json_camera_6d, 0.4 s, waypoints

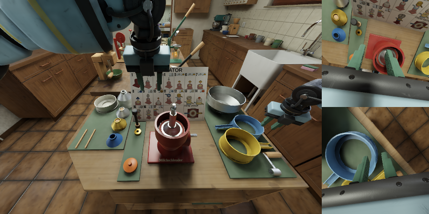R 502 85 499, 10 63 77, 86 33 -38, 28. L -34 -69 358, -1 57 82, 100 -1 1, 44. Base. Head 0 42. Camera 1287, 0 -74 -67
{"right": {"position": [0.502, 0.085, 0.499], "rotation": [0.493, -0.702, 0.513, 0.865, 0.331, -0.378], "gripper": 0.028}, "left": {"position": [-0.034, -0.069, 0.358], "rotation": [-0.014, -0.818, 0.574, 1.000, -0.008, 0.013], "gripper": 0.044}, "base": [0.000, 0.000, 0.000], "head": [-0.001, 0.732]}

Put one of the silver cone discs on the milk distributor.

{"right": {"position": [0.502, 0.085, 0.499], "rotation": [0.493, -0.703, 0.513, 0.865, 0.331, -0.378], "gripper": 0.028}, "left": {"position": [-0.131, -0.054, 0.466], "rotation": [-0.012, -0.858, 0.513, 1.000, -0.006, 0.013], "gripper": 0.044}, "base": [0.000, 0.000, 0.000], "head": [-0.001, 0.731]}
